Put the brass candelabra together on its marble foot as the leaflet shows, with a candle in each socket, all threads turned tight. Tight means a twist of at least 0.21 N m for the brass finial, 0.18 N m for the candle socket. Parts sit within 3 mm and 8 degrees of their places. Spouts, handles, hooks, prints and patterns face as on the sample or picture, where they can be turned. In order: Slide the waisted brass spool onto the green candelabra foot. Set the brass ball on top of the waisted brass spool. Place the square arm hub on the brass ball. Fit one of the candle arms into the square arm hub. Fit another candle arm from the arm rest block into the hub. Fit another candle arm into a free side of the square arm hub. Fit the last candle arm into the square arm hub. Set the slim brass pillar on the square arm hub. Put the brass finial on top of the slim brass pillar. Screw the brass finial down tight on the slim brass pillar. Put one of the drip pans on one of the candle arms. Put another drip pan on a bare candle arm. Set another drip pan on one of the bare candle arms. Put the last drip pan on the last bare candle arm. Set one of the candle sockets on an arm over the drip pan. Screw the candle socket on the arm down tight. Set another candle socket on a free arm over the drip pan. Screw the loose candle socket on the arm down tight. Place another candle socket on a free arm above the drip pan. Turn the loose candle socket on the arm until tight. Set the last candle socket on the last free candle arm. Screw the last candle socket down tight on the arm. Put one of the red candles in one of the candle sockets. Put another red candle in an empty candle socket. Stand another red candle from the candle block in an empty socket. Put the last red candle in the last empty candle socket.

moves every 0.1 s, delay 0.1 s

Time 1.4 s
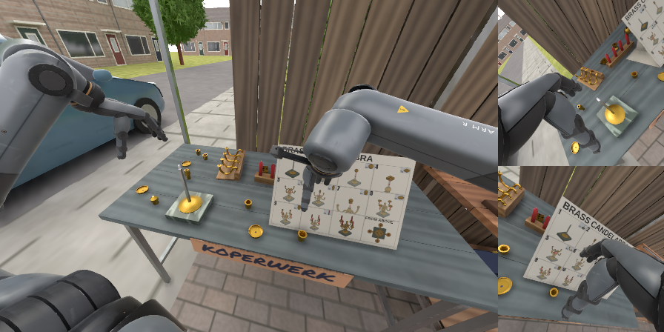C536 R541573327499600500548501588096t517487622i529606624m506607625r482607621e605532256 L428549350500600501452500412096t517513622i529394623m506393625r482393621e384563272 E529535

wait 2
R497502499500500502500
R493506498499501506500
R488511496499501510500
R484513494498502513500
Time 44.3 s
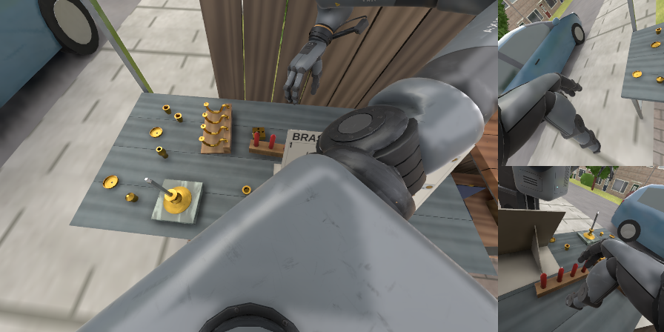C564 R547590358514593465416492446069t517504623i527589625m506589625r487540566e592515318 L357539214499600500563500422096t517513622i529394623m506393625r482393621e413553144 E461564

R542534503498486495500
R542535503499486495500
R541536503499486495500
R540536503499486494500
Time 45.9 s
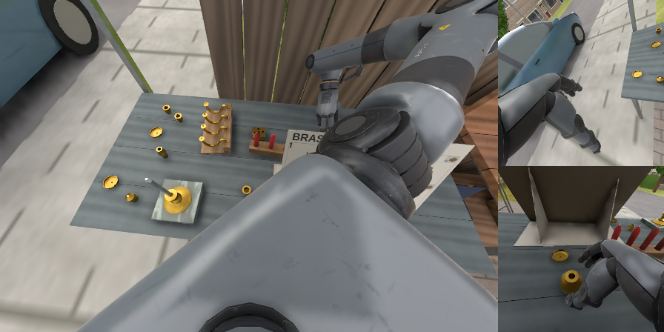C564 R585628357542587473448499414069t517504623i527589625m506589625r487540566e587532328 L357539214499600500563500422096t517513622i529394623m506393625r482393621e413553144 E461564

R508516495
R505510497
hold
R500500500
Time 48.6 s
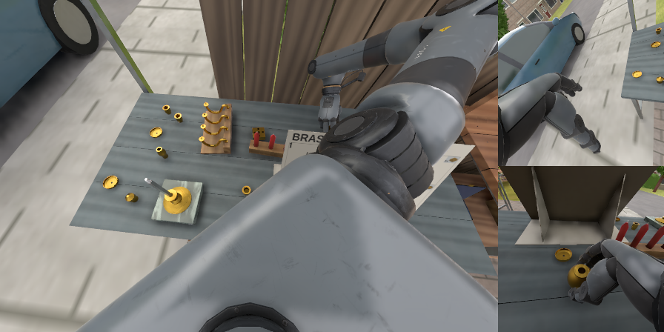C564 R586628355542587473448499414045t517516623i526577624m506577624r487541558e588532327 L357539214499600500563500422096t517513622i529394623m506393625r482393621e412553143 E461564

R469453495500498500500
R465457493500498500500
R462461490
R460463488499498500500
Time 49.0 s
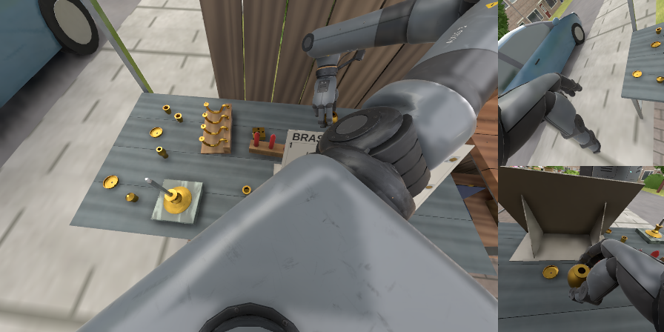C564 R573609353543587476451500413045t517516623i526577624m506577624r487542557e590522322 L357539214499600500563500422096t517513622i529394623m506393625r482393621e413553144 E461564

R458466486
R455469485499498500500
R454472483499498501500
R453474482500498501500
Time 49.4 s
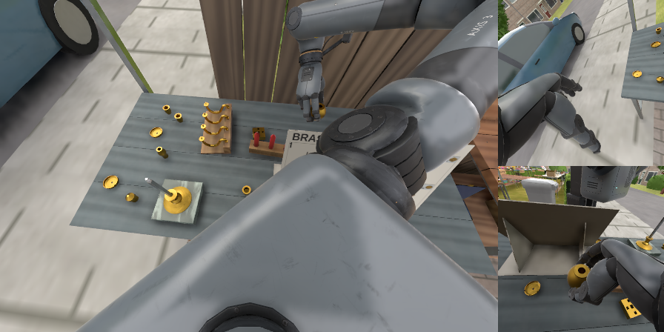C564 R554595347544587477454499411045t517516623i526577624m506577624r487542557e591518320 L357539214499600500563500422096t517513622i529394623m506393625r482393621e413553144 E461564

R453476481500498500500
R452478480499498500500
R451480480499498501500
R451482479500498501500
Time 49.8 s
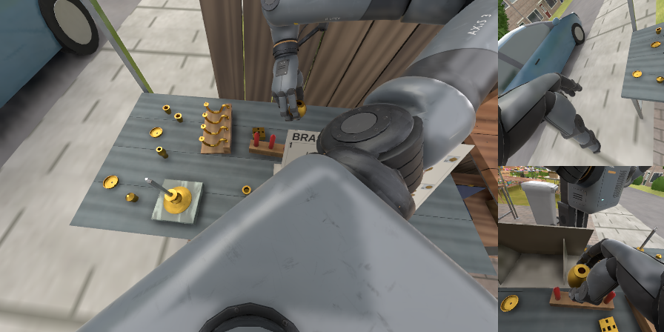C564 R534585339545587478457499410045t517516623i526577624m506577624r487542557e588519324 L357539214499600500563500422096t517513622i529394623m506393625r482393621e413553144 E461564

R451483478500497500500e480509521
R450484477499497500500
R450486477499498501500
R450488476500498501500
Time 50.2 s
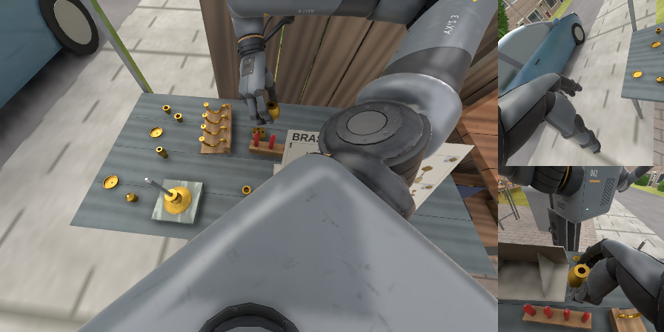C564 R513578329546587480462499408045t517516623i526577624m506577624r487542557e580523333 L357539214499600500563500422096t517513622i529394623m506393625r482393621e413553144 E461564

R450489476500498501500
R451490475500497500500
R450491475500497500500e455510519
R450491474499498501500e453507515
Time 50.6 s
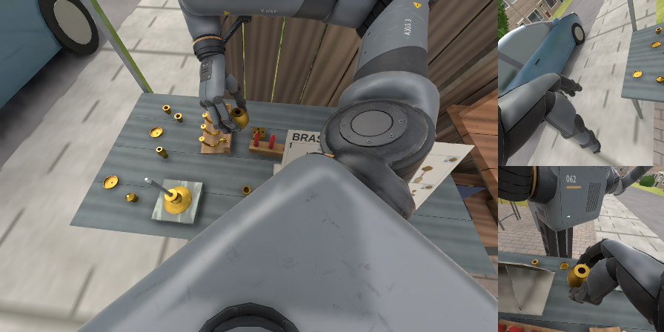C564 R492573319547587483466500406045t517516623i526577624m506577624r487542557e564529342 L357539214499600500563500422096t517513622i529394623m506393625r482393621e413553144 E461564

R450493474499498501500t503522496r500501499e449508512
R450494473500497501500e447508508
R451495473500497501500e445506504
R451497472500497501500e445505499
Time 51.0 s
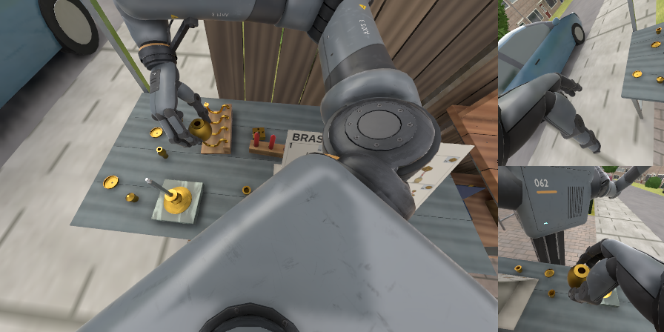C564 R471570308547587485470499405045t517516624i526577624m506577624r486543556e542533348 L357539214499600500563500422096t517513622i529394623m506393625r482393621e413553144 E461564

R451498472500497501500e445501494
R452500471500497501500e445503490
R453501470500497501500e446503486
R457504470500496501500e450503482
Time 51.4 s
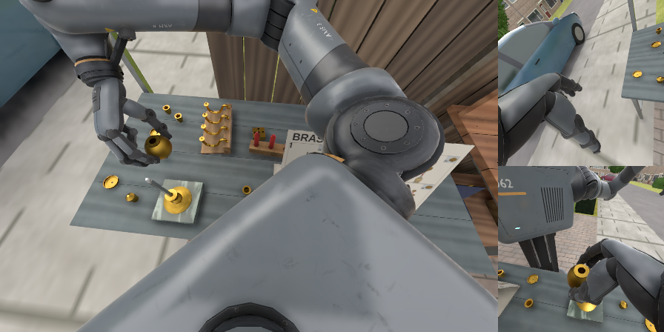C564 R450570295548587487475499403045t517516624i526577624m506577624r486543556e519535346 L357540214499600500563500422096t517513622i529394623m506393625r482393621e413553144 E461564

R471509475500496501500e464505485
R485510482500497501500e479504491
R495506491499498501500e491503496
Re497502499
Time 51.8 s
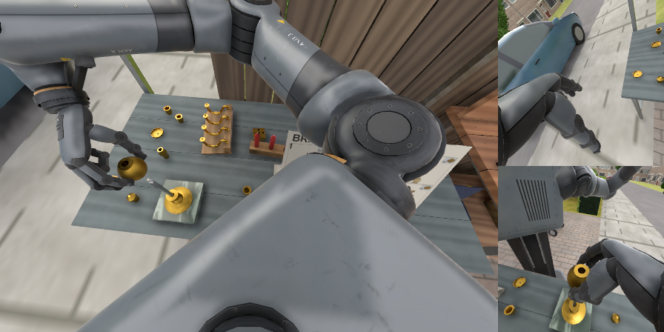C564 R439574286549587490480499402045t517516624i526577624m506577624r486543556e503536340 L357540214499600500563500422096t517513622i529394623m506393625r482393621e413553144 E461564

R501500501
hold
R500501500
R501507500
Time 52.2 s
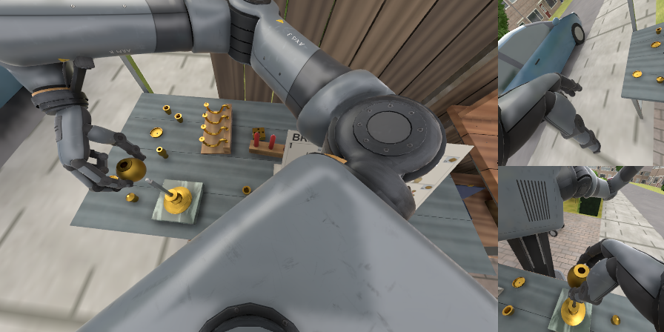C564 R439573286549587489481499402045t517516624i526577624m506577624r486543556e502536339 L357539214499600500563500422096t517513622i529394623m506393625r482393621e413553144 E461564

R503515500
R503518500
R501516501
R500513500
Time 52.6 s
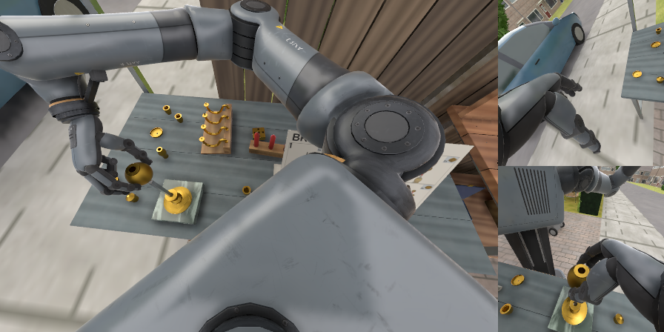C564 R440579286549587489481499402045t517516624i526577624m506577624r486543556e503539340 L357539214499600500563500422096t517513622i529394623m506393625r482393621e413553144 E461564

R500512500
R500509500e500501500
R500507500
hold
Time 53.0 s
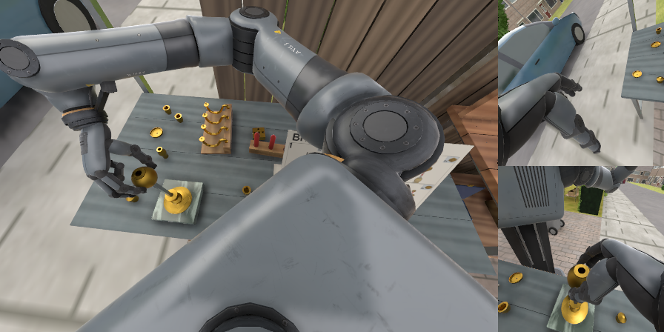C564 R440584286549587489481499402045t517516624i526577624m506577624r486543556e503541340 L357539214499600500563500422096t517513622i529394623m506393625r482393621e413553144 E461564

hold
hold
R500507500
R500516501
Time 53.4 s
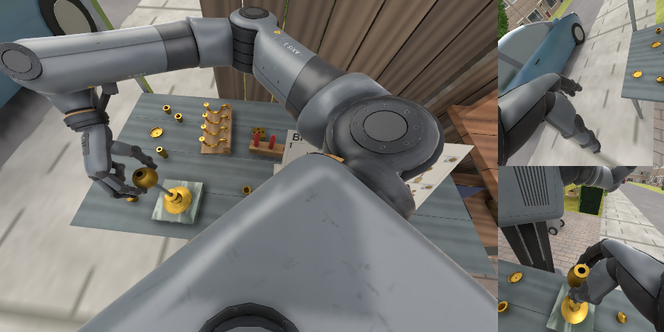C564 R440585286549587489481499402045t517516624i526577624m506577624r486543556e503541340 L357539214499600500563500422096t517513622i529394623m506393625r482393621e413553144 E461564

R500524501
R500528501
R500529500e499512498
R500530500e499510498
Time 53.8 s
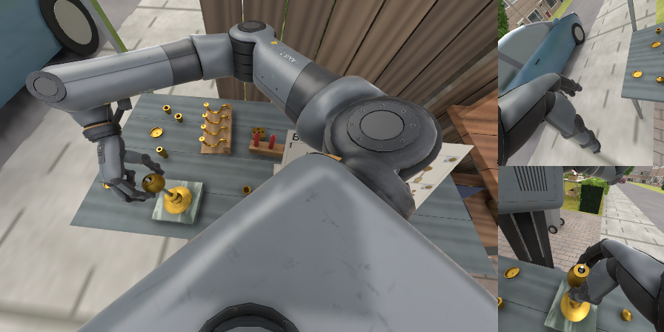C564 R440596286549587489481498402045t518516624i526577624m506577624r486543556e503546339 L357539214499600500563500422096t517513622i529394623m506393625r482393621e413553144 E461564

R500529501
R500528501
R500525501
R500521501
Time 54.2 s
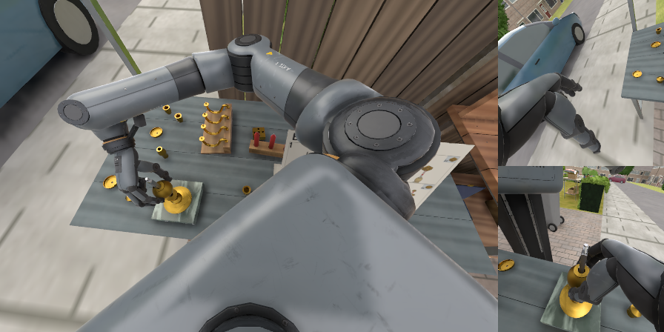C564 R440608286549587489481498402045t518516624i526577624m506577624r486543556e502551338 L357539214499600500563500422096t517513622i529394623m506393625r482393621e413553144 E461564

R500514501
R500509500
R500505500
hold
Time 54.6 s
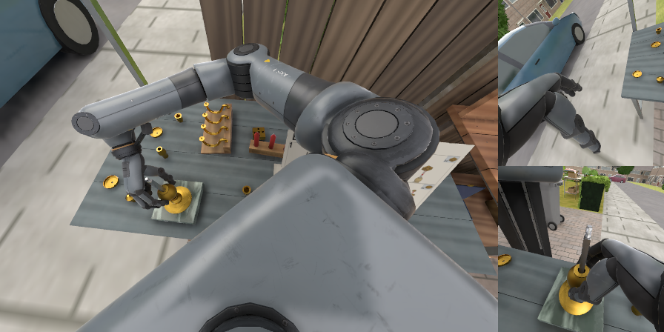C564 R440614286549587489481498402045t518516624i526577624m506577624r486543556e502555337 L357539214499600500563500422096t517513622i529394623m506393625r482393621e413553144 E461564

Rm500489498
hold
Rt501516497i499492499m500492499
Rt500506500i500497500m500497500
Rt500499500i500501500m500501500
Rt500499500i500501500
Rt500498500i500502500m500502500
Rt500498500i500502500m500502500
R501500500t500494500i501505500m500506500r500499502
Rt499490500i501510500m500510500r500499505
